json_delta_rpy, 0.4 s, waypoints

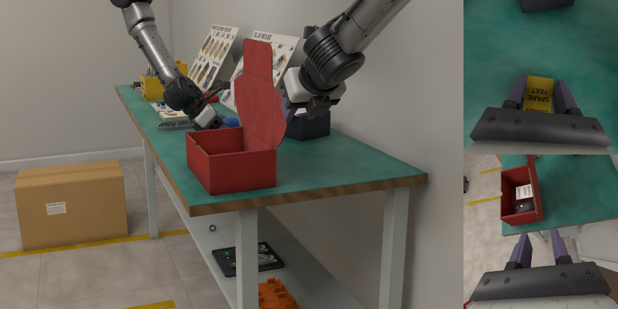R 7 -248 193, 10 76 -64, 99 -13 0, 36. L 77 259 23, 69 -18 -70, -26 -97 0, 48. Base. Camera -491 -1083 395, 38 88 -28, 91 -40 -3

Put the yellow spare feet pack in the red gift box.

{"right": {"position": {"x": -0.2, "y": 0.2, "z": 0.8}, "rotation": {"roll": 0.0, "pitch": 0.0, "yaw": -0.1}}, "left": {"position": {"x": -25.9, "y": -23.0, "z": 55.5}, "rotation": {"roll": -0.2, "pitch": 0.4, "yaw": 0.5}, "grip": 0.41}, "base": {"forward": 0.0, "left": -0.2, "turn_left": 0.0}}
